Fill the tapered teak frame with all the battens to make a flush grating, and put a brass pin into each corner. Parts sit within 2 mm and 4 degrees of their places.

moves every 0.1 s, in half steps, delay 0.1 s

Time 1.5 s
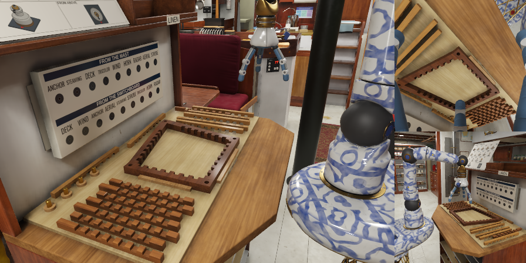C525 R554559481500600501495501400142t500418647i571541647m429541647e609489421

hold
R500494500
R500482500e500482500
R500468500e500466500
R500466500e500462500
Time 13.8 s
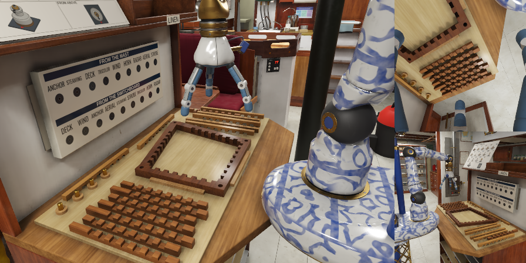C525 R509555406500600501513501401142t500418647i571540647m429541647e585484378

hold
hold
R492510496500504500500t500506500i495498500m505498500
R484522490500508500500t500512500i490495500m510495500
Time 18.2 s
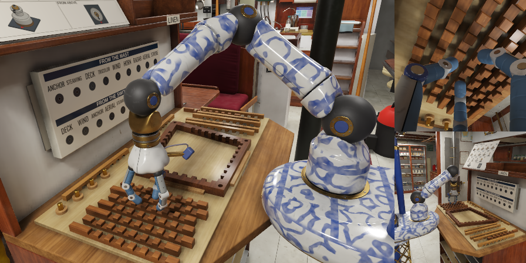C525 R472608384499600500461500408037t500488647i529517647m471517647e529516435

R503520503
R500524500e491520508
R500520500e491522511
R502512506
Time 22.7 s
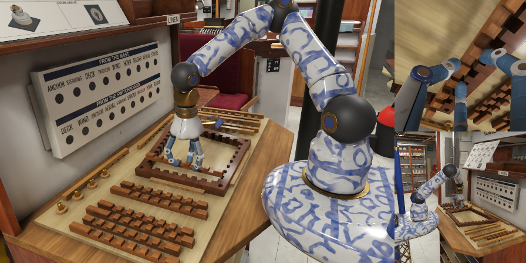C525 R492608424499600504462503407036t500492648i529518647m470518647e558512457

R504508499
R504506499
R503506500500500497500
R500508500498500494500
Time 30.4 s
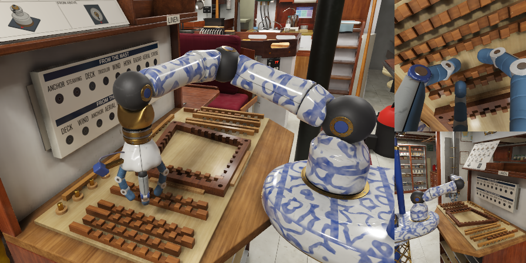C525 R469602377499600500474500597035t500492646i530517647m471517647e519541443

R555434516502500499500
R571432519
R581432521e554460536
R586440521e557468536
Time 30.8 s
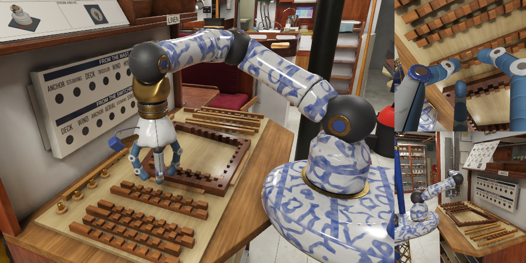C525 R479589380499600500474500597035t500492646i530517647m471517647e527530447

R585450523e557474536
R578462521e550480531
R565474518e542486528
R546486514e528492518
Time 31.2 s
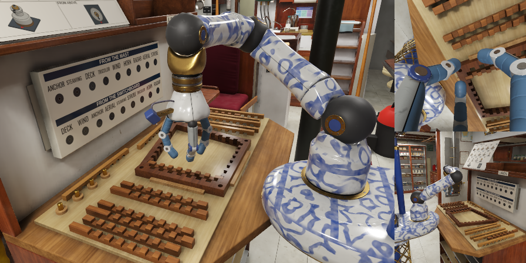C525 R496578384499600500474500597035t500492646i530517647m471517647e539524454

R528492508e516498510
R513496502
hold
hold
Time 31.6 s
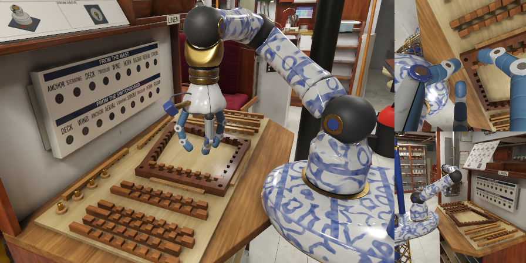C525 R503576386500600500474500597035t500492646i530517647m471517647e543523457

hold
R501498502
R501490504500502503500
R498478510500506506500e524482503
R497462515498510510500e541468502
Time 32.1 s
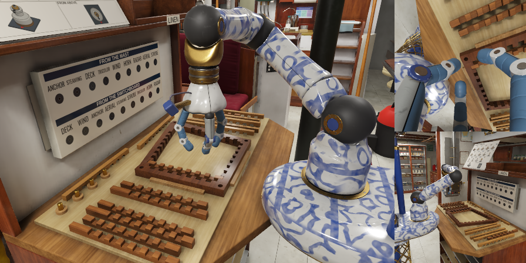C525 R503575386499600500475500597035t500492646i530517647m471517647e544522457

R498444520498514513500e557456502
R498430523497516515500e570444496
R502420521499518517500e585436486
R506412516498520520500e597430473
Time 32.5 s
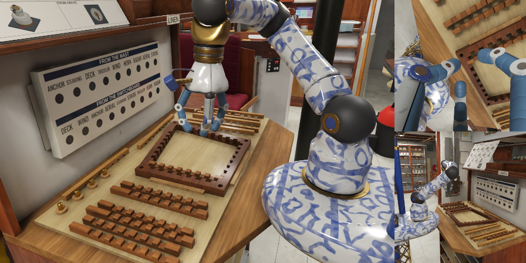C525 R502565390491600499484500599035t500492646i530517647m471517647e555514457

R509406511500522521500e603426457
R510410499502522521500e602424437
R510418484506520519500e595424414
R504432468509518516500e584428395
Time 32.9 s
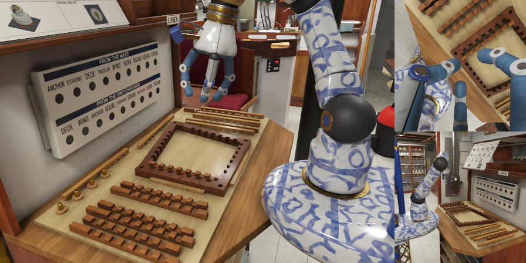C525 R503546393476597501499499600035t500492646i530517647m471517647e576499449

R495450454509518514500e563438379
R483474446509516508500e541448369
R470500439510514502500e514458362
R454528439509512498500e486470365
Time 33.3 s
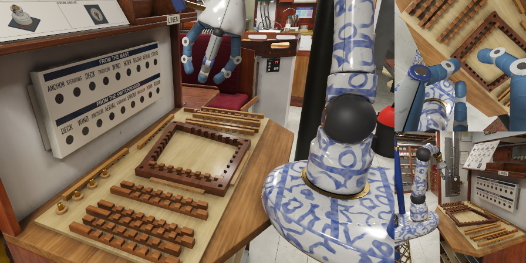C525 R502535385467594511512493599035t500492646i530517647m471517647e589485424

R442554444505514493500e459484375
R434574453500514487500e437496391
R431590464496512485500e419508411
R431602477491512484500e409516433
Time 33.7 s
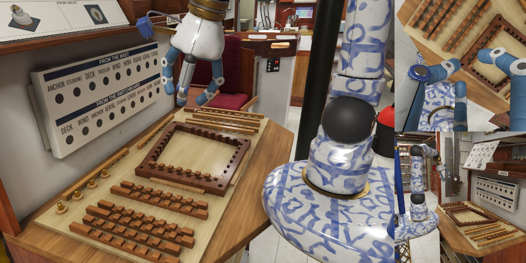C525 R491544373474595518521488597035t500492646i530517647m471517647e581481398

R437606491489514483500e406524454
R443606498486514483500e406528472
R450600503484514485500e413530490
R460590508483514486500e420530502
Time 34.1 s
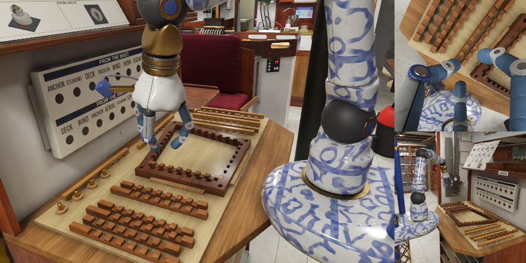C525 R478567370488598513529491595035t500492646i530517647m471517647e562486386

R469576510484512487500e435526510
R477560509487510490500e449522511
R482544507489508493500e465518511
R488528505493506498500e478512508
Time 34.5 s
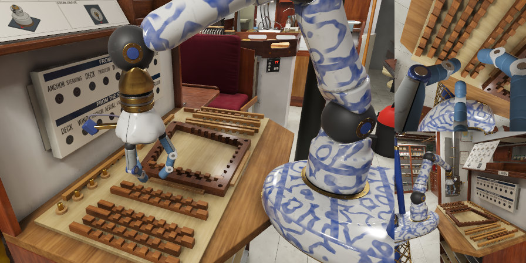C525 R471584371499600503537497593035t500492646i530517647m471517647e547492387

hold
hold
R500498500
hold
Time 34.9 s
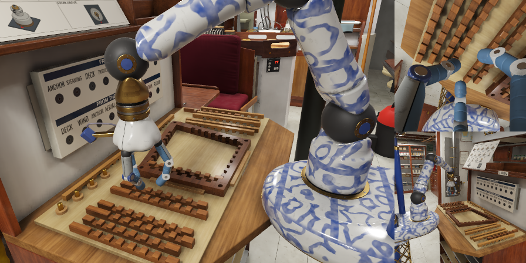C525 R470587372500600501540500592035t500492646i530517647m471517647e544494388

R500502500499500498500
R496512495
R489526491500500500500
R482548481
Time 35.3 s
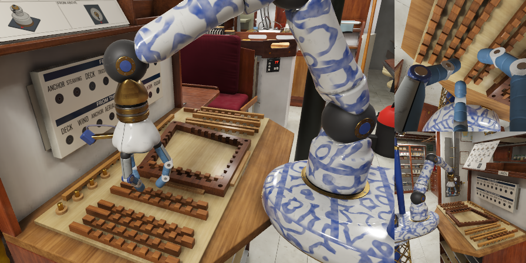C525 R469589371500600500540500592035t500492646i530517647m471517647e543494388

R475566477
R472574474501498502500
R474572475
R483556483
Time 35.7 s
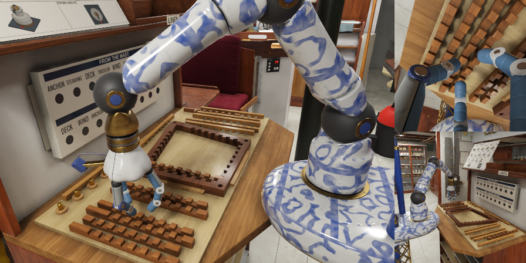C525 R464603366500600501539499592035t500492646i530517647m471517647e535500385

R491536492
R497516497
hold
hold
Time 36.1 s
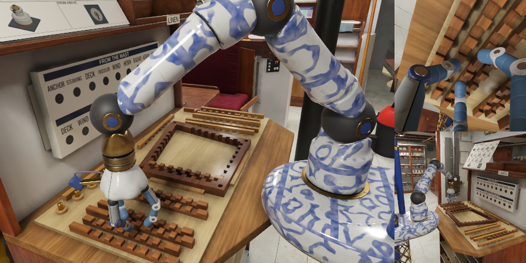C525 R462609365500600501539499592035t500492646i530517647m471517647e530505382

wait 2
Rt500498501
Rt500496501
Rt500496500
Rt500498500
hold
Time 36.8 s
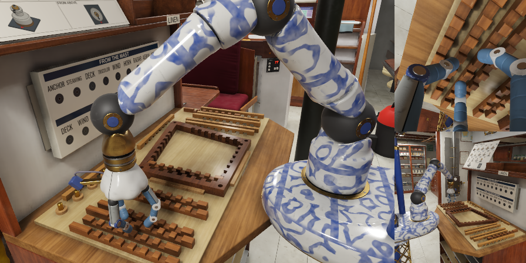C525 R462609365500600501539499592037t500489647i530517647m471517647e531505382

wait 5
R499510498
R499518498
R499522498
R500520500
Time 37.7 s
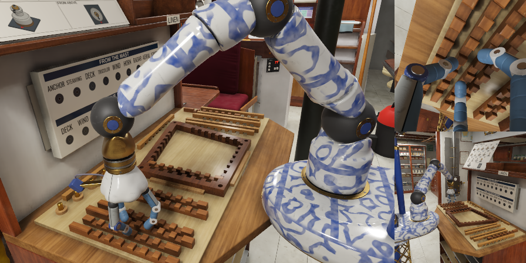C525 R462611364500600501539499592037t500488647i530517647m471517647e530506382

R499512496
R496504493
R495500491
R495500491
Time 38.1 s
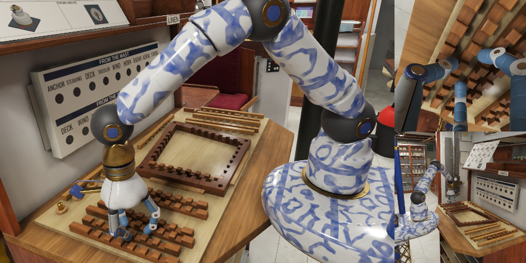C525 R462614364500600501539499592037t500488647i530517647m471517647e528507381

R499500496
R501500502
R502504506t500499500
R502506506
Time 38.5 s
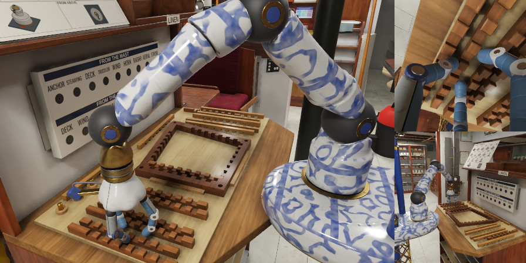C525 R461614363499600501539499592037t500489647i530517647m471517647e528507381

R502510506
R504508505
R503506503t500501499
Rt500502499
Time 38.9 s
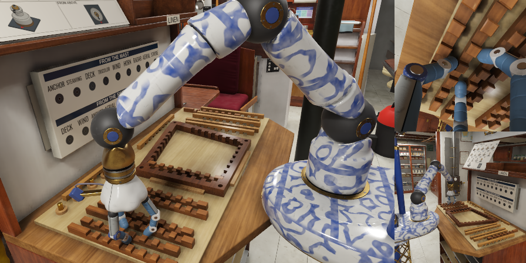C525 R462616364500600501539499592038t500487647i530517647m471518647e528508381

Rt500503498m500499500
Rt500504499
Rt500507499m499498499
Rt500510499i499500499
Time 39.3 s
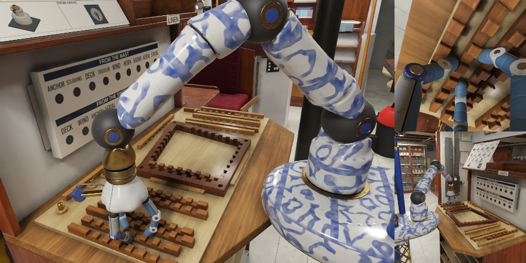C525 R462616364499600501539499592037t500489646i530517647m471518647e528508381

Rt500512499m499497500
Rt500512498i499498498m500495500
R500500500t500511496i500495498m500493500
Rt500509494i500491498m501491499
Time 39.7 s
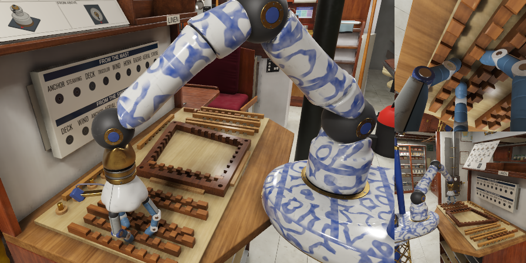C525 R462616364499600501539499592036t500493649i529520646m470519647e528508381

hold
hold
hold
hold
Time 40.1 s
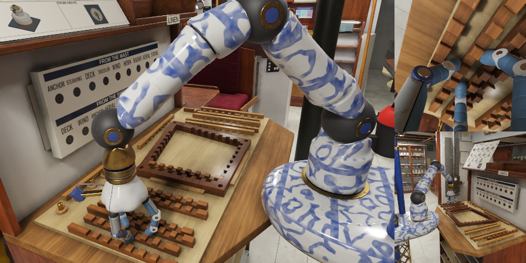C525 R462616364500600501539499592036t500492648i529519646m470518647e528508381

R500486500
R500472500
R500460500
R500456503500496500500
R506464516500478500500
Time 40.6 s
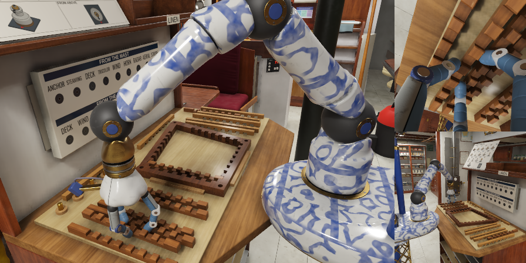C525 R462611364499600501539499592036t500492648i529519645m470518647e530506382

R513478534500458500500
R517488548499440498500
R518492555499430498500
R519494557499426498500
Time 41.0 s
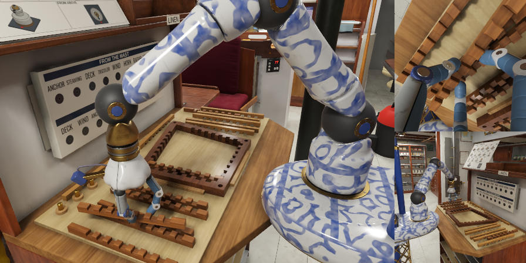C525 R464606370500600501513499599036t500492648i529519645m470518647e533502387

R521494558497426500500
R521496556497426500500
R521496558499426498500
R521496558500426497500
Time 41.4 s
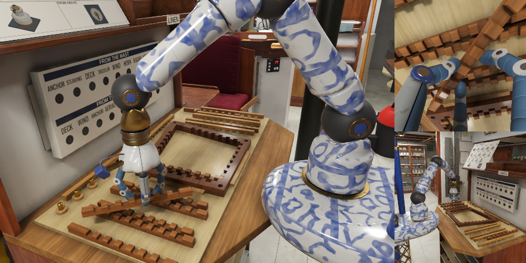C525 R468605381500600499461501592036t500492648i529519645m470518647e536498396

R519496557500428497500e512492545
R519498557499426498500
R521500558499426498500
R521498558500426497500
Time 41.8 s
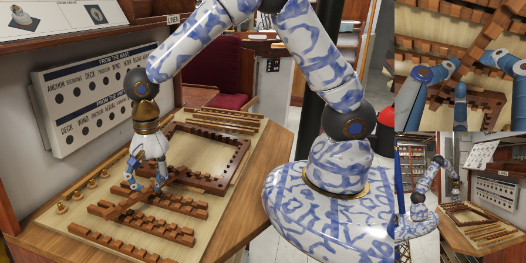C525 R473604393502600499420502560036t500492648i529519645m470518647e539496405

R521498556502426499500
R519498557502426499500
R521500556500426497500
R519500557500426497500
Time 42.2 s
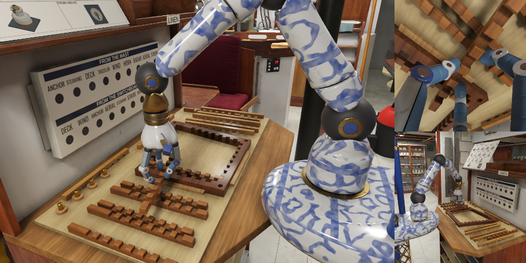C525 R477604405503600501401503511036t500492648i529519645m470518647e542495412

R521500556502426499500
R522502557502426499500
R519502557502426499500
R519502557503426497500
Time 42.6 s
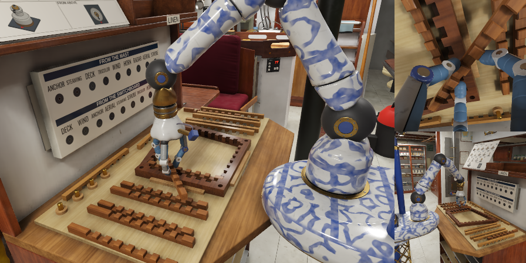C525 R481604417503600503409504459036t500492648i529519645m470518647e546494418

R521502556503428500500
R521504556503430500500
R519506550503434500500
R513512537502452499500
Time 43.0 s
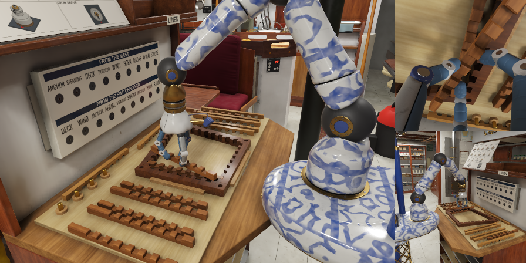C525 R486605429501600506441506419036t500492648i529519645m470518647e550494424

R508514522502472499500
hold
R501502502501496502500
hold
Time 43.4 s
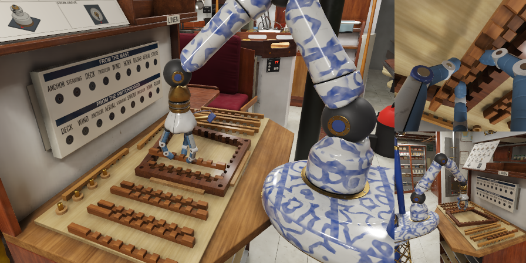C525 R488608434500600507462507408036t500492648i529519645m470518647e552494427

R500500500500500500500
R500500500
R502502499501500502500
R504504499504500502500
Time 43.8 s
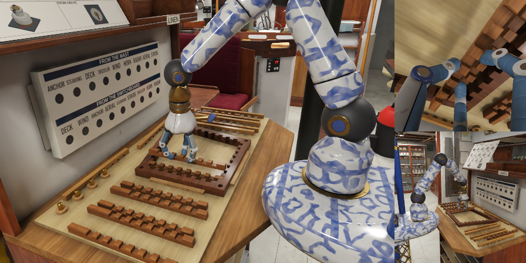C525 R488608434500600507463507407036t500492648i529519645m470518647e552494427

R502508499504500502500
R500510500
R503508500
R506506498
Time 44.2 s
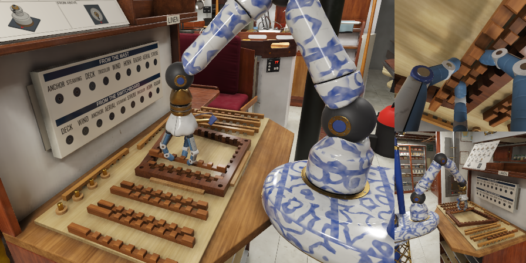C525 R488609434499600509463508407036t500492648i529519645m470518647e551494426

R504506499499500498500
R502510499499500496500
R499514498498500494500
R497514497
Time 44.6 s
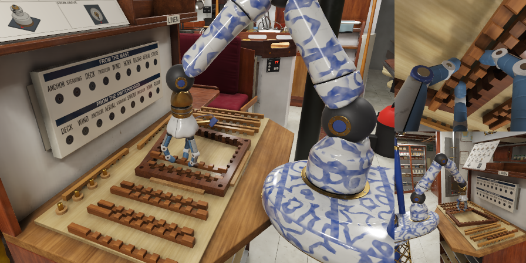C525 R489611434500600509463508407036t500492648i529519645m470518647e550495427

R497508497
hold
hold
Rt500491500i502501500m500501500
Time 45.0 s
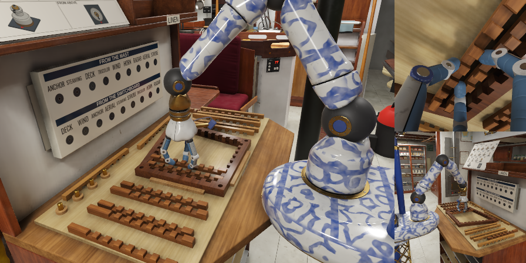C525 R488613433502600508463508407036t500491648i529518645m470517647e549496428

Rt500491498i504502500
Rt500491498i505503500
Rt500493499i502502500
Rt500499501i500501500m500499500
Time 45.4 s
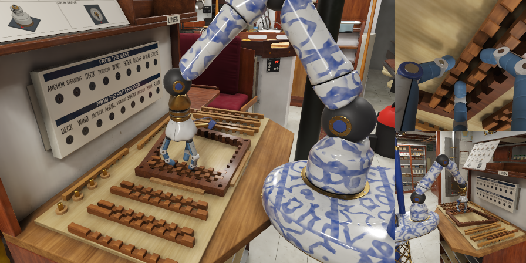C525 R488613433502600508463508407044t500482646i532519645m470518647e549496427

Rt500502502i498500501m500499500
Ri497500501
Ri496499501
Rt500501500i496499500
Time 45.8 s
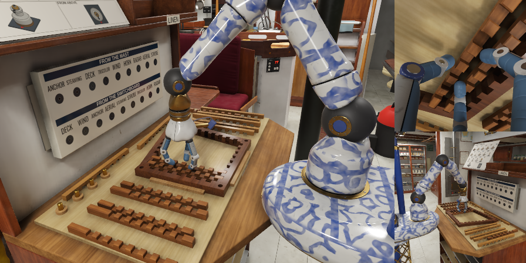C525 R488613433502600508463508407043t500483648i531519646m470517647e549496427

hold
Ri501500500
Rt500501499i502500500m499501500
R500498500
R499484498i502500500
R495468488498500501500
